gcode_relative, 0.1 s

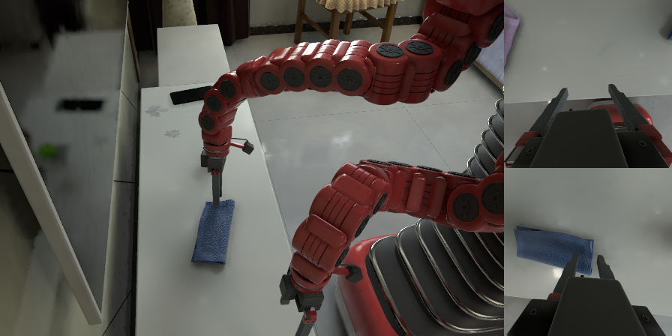R 620 -242 33, 6 24 -97, -24 -94 -24, 36. L 522 188 118, 14 1 -99, 3 -100 0, 80. Camera 677 596 914, -13 -72 -68, -99 17 1

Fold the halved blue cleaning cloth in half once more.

T1 G91 G1 X0.2 Y0.5 Z-4.9 A0.0 B0.2 C-0.4 S25.7
T2 G91 G1 X0.0 Y-0.1 Z0.0
